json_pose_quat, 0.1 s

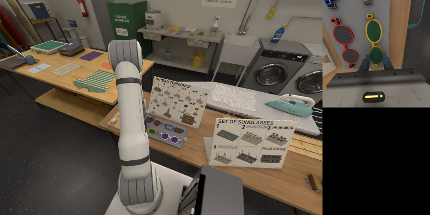R 259 -370 892, 0 1 -100, 4 100 1, 34. Base. Head -69 46. Camera -48 75 1634, 25 -65 -72, -93 -36 0
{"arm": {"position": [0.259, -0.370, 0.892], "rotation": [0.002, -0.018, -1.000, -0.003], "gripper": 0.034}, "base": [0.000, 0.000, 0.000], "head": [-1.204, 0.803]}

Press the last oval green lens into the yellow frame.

{"arm": {"position": [0.260, -0.370, 0.883], "rotation": [0.001, -0.022, -1.000, -0.003], "gripper": 0.001}}
